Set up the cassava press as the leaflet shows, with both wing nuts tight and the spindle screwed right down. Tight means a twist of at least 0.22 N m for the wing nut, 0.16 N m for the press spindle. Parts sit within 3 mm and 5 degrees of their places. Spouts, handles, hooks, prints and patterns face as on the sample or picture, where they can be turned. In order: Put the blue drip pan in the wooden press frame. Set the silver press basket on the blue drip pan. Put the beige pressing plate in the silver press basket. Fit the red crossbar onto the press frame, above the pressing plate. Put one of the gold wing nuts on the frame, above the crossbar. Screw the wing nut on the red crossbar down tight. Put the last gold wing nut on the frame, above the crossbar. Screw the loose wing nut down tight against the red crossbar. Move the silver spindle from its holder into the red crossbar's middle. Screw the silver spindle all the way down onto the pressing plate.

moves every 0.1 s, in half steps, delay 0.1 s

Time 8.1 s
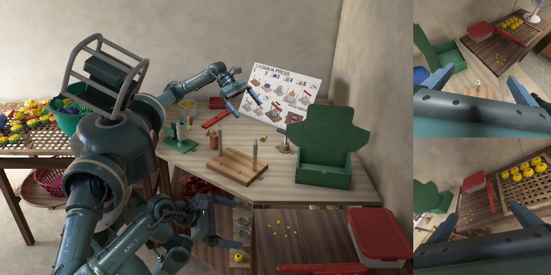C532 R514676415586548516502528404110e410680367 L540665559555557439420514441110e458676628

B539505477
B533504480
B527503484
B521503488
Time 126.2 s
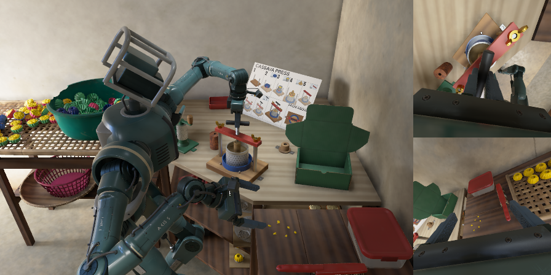C532 R529675432586548517503528404110e426680384 L525689572499600500472500404018e490647636

L500500500500566500500
L500500500500550500500
L500500500500532500500
L500500500500516500500
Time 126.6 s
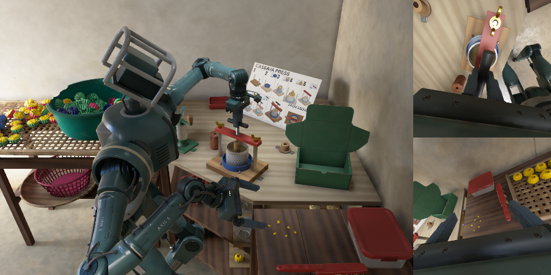C532 R530675432586548517503528404110e426680384 L525689572500600501436500423018e490648636

hold
hold
L500500500500508500526
hold
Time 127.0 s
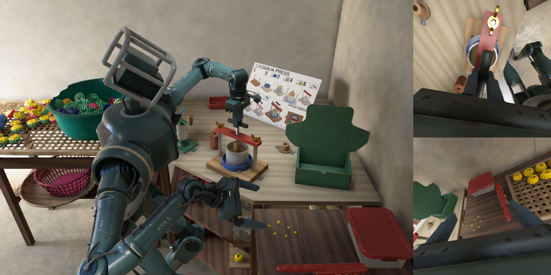C532 R529675432586548517503528404110e426680384 L525689572500600500433500426018e490649636

hold
hold
hold
hold
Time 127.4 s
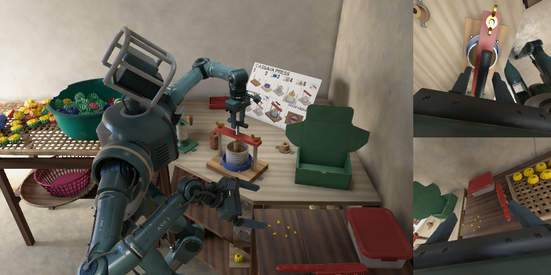C532 R529675432586548517503528404110e426680384 L525689572500600500431500428044e490649636

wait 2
L500486500
L500468500500500500505
L502450507501500496500
L504436518502500492514e489478501
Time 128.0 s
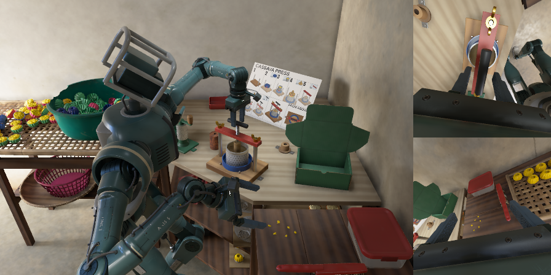C532 R530675432586548517503528404110e426680384 L525685572500600500431500428049e490648635

L505426535503500488500
L509422552506500485518
L509428560506500485500
L509434560506500485514e469492516
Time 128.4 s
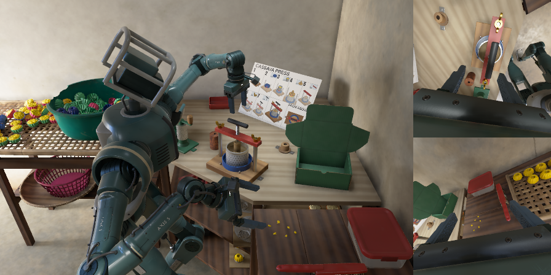C532 R529675432586548517503528404110e426680384 L526672577507600502431506428067e487644637

L506450562506500485500e460490518
L506468564506500487511e453494521
L506504555504498486500e456518523
L507544537504500485506
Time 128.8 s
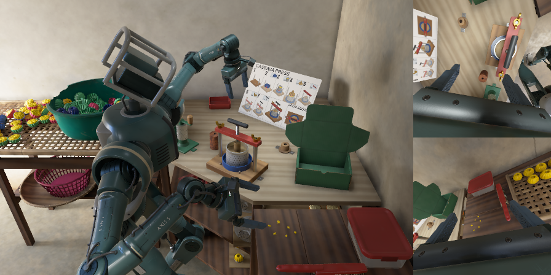C532 R529675432586548517503528404110e426680384 L528659591518598506432517429090e478643641

L505558520506500487500
L502548509504500493500
L501528502501500496500
L500510500501500498500
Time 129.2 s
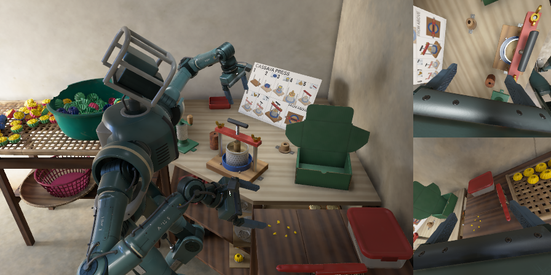C532 R530675432586548517503528404110e426679384 L529668598528596510435526429100e472652645

hold
hold
hold
hold
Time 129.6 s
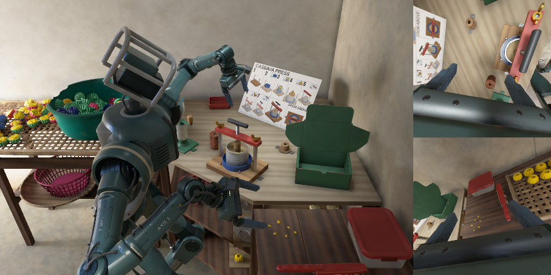C532 R529675432586548517503528404110e426679384 L529670598529595510435527429100e472652645

hold
hold
hold
hold
